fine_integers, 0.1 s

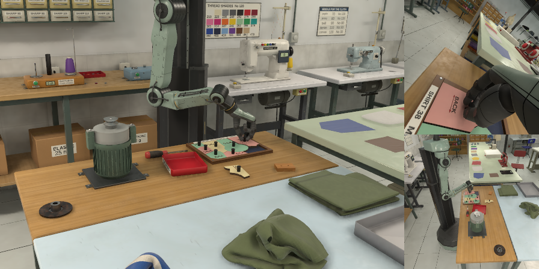R 78 367 39, -4 6 -100, -51 85 7, 5, tips 19 44 149, 31 67 150, 8 69 150, -13 50 72. Base. Camera 1929 602 679, -92 -22 -32, -24 97 2
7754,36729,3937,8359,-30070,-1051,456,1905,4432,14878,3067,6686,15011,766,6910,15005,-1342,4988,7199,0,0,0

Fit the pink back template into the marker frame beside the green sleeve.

7713,36643,3729,8367,-30072,-1059,0,1948,4924,14752,3030,6413,14903,851,6765,14944,-1345,4990,7191,-1,-1,-1
